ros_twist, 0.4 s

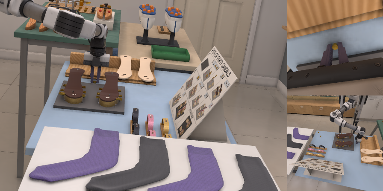R 633 137 14, 0 0 -100, 100 0 0, 15. Base. Camera 703 -1860 687, 7 94 -34, 99 -3 12

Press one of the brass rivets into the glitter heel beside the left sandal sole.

twist: {linear: {x: 0.000, y: 0.000, z: 0.047}, angular: {x: 0.00, y: 0.00, z: 0.00}}
gripper: {position: 0.007}
cmd_vel: {linear: {x: 0.000, y: 0.000}, angular: {z: 0.000}}
